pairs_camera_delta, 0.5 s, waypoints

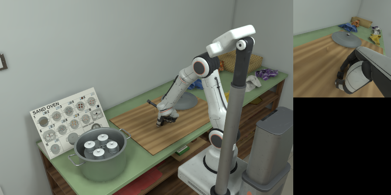R 97 166 1814, -27 70 66, 57 -44 70, 21, tips 21 37 176, 22 97 178, 9 62 105, -14 57 93, -31 55 84. Base. Camera 1110, -2 -86 -51

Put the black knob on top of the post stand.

position x=+1 y=+2 z=+0 rotation rx=-0.2 ry=+0.3 rz=-0.5 grip=-1 thumb thumb_x=+0 thumb_y=+0 thumb_z=+0 index index_x=+0 index_y=+0 index_z=+0 middle middle_x=+0 middle_y=+0 middle_z=+0 ring ring_x=+0 ring_y=-1 ring_z=-1 little little_x=+0 little_y=+0 little_z=+0 | base forward=+0 left=+0 turn_left=+0.0
